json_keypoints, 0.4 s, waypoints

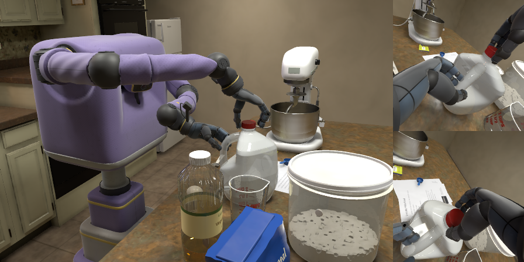R 618 -93 1151, 0 1 -100, 87 49 1, 50, tips 16 7 105, 26 73 106, 7 73 106. L 533 -101 1071, 77 -40 -50, -38 -91 16, 20, tips 16 -23 105, 26 -59 106, 7 -59 106. Camera 890 -1024 1451, -41 85 -32, 91 42 -3
{"right": {"points": [618.0, -94.4, 1271.2, 587.6, -110.5, 1151.0, 648.7, -76.0, 1151.4], "thumb": [16.5, 7.0, 105.5], "index": [26.3, 72.8, 106.1], "middle": [7.2, 72.8, 106.1]}, "left": {"points": [441.3, -53.1, 1130.7, 525.7, -119.9, 1073.9, 540.9, -83.1, 1067.5], "thumb": [16.2, -22.8, 105.4], "index": [26.3, -58.7, 106.5], "middle": [7.2, -58.7, 106.5]}}

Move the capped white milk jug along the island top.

{"right": {"points": [618.5, -96.0, 1274.1, 591.0, -116.7, 1154.0, 645.4, -72.8, 1154.3]}, "left": {"points": [441.4, -53.2, 1130.5, 528.6, -113.1, 1072.5, 538.2, -90.1, 1068.6], "thumb": [16.1, -39.3, 100.5], "index": [26.3, -45.9, 101.5], "middle": [7.2, -51.0, 104.3]}}
